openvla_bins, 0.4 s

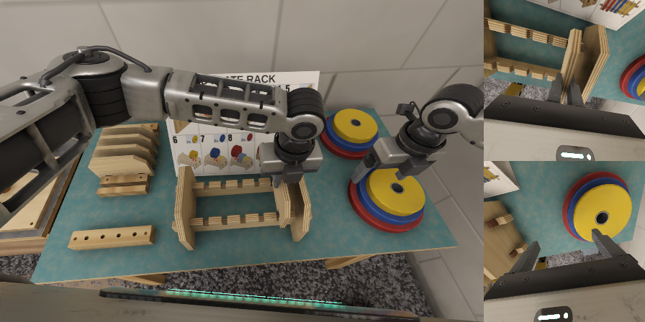R 324 36 501, 0 56 83, 100 -6 4, 100. L 90 48 488, 0 56 83, 100 -7 4, 12. Base. Head 4 56. Camera 594, 0 -56 -83

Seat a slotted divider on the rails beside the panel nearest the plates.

128 128 128 128 128 128 233 128 133 138 128 128 128 0 128 128 128 128 128
